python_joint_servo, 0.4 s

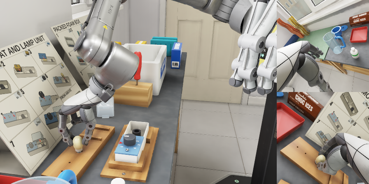R joints 103 36 -115 76 -101 68 -69, 719 -153 55, 0 0 -100, 71 -71 0, 17, tips 16 35 134, 26 69 135, 7 67 134, -11 45 62. L joints 63 54 -18 120 63 -115 55, 619 270 339, 0 0 -100, -100 0 0, 104, tips 9 10 133, 25 -112 135, 6 -113 135, -11 -113 131. Torso joints 581. Base. Camera 947 449 443, -52 -76 -38, -82 57 0
right.servo_j([1.794, 0.632, -2.004, 1.330, -1.766, 1.186, -1.208])
right.gripper.move(0.017)
right.move_thumb(0.016, 0.035, 0.134)
right.move_index(0.026, 0.069, 0.135)
right.move_middle(0.007, 0.067, 0.134)
right.move_ring(-0.011, 0.045, 0.062)
left.servo_j([1.092, 0.935, -0.310, 2.102, 1.094, -2.016, 0.958])
left.gripper.move(0.104)
left.move_thumb(0.009, 0.010, 0.133)
left.move_index(0.025, -0.112, 0.135)
left.move_middle(0.006, -0.113, 0.135)
left.move_ring(-0.011, -0.113, 0.131)
torso.move(0.581)
base.move(0.000, 0.000, 0.000)

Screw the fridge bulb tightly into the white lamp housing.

right.servo_j([1.883, 0.713, -1.993, 1.518, -1.773, 1.216, -1.178])
right.gripper.move(0.001)
right.move_thumb(0.017, 0.051, 0.128)
right.move_index(0.024, 0.060, 0.132)
right.move_middle(0.006, 0.061, 0.132)
right.move_ring(-0.012, 0.046, 0.060)
